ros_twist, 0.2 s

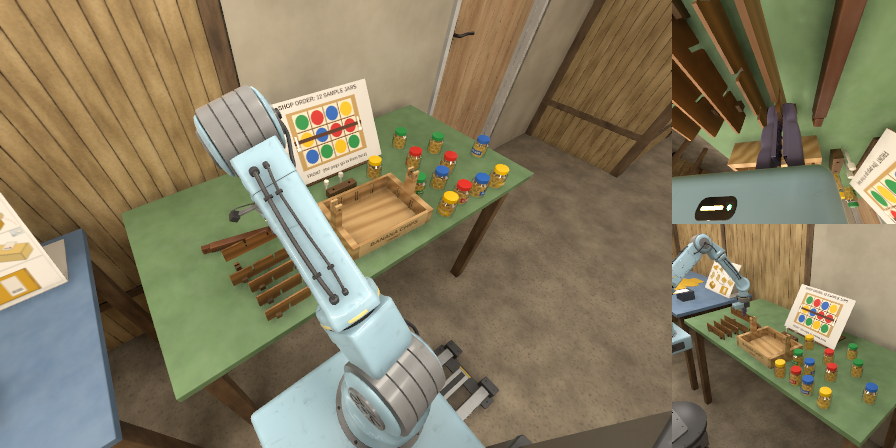R 581 -35 95, 0 1 -100, 100 0 0, 3. Base. Camera 5 140 752, 55 -38 -74, -57 -82 0

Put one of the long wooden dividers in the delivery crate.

twist: {linear: {x: -0.014, y: -0.192, z: 0.104}, angular: {x: -0.01, y: 0.18, z: -0.04}}
gripper: {position: 0.000}
cmd_vel: {linear: {x: 0.000, y: 0.000}, angular: {z: 0.00}}
